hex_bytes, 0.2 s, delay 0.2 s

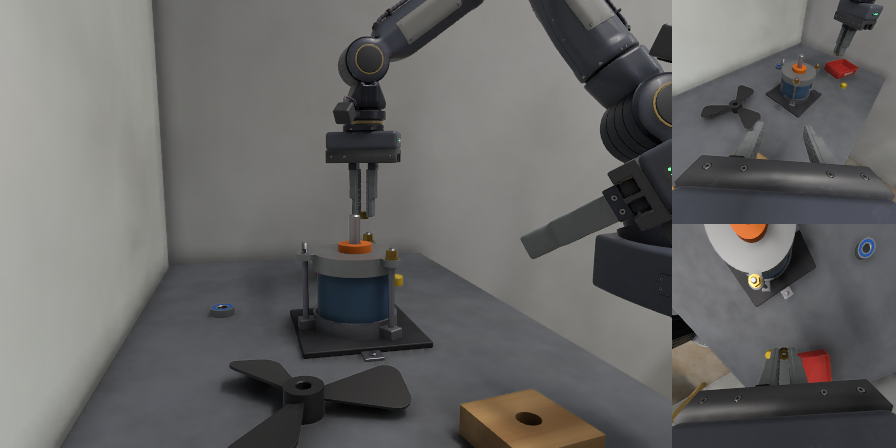R 43 97 778, 0 100 -1, -96 0 27, 12. L 187 78 420, -64 53 55, 65 0 76, 56. Base. Camera 235, 0 15 99, 100 1 0

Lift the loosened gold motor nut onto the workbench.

7DF80CA17808803C30FEF8008008008008008007E3800800800
